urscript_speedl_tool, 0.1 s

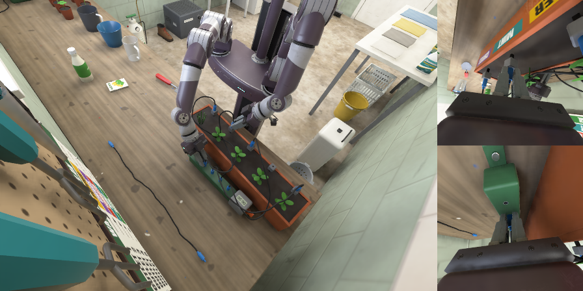R 12 760 397, 42 80 -42, 71 -1 70, 12. L 139 654 527, -55 82 15, -26 0 -97, 12. Base. Camera 1700, 9 84 54, 99 -10 0

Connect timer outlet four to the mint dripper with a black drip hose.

speedl(in_tool([0.000, 0.000, 0.000, -0.01, -0.03, 0.02]), a=5) # right
rq_move(255) # right
speedl(in_tool([0.000, 0.000, 0.000, 0.00, 0.00, 0.00]), a=5) # left
rq_move(255) # left
set_base([0.000, 0.000, 0.00])
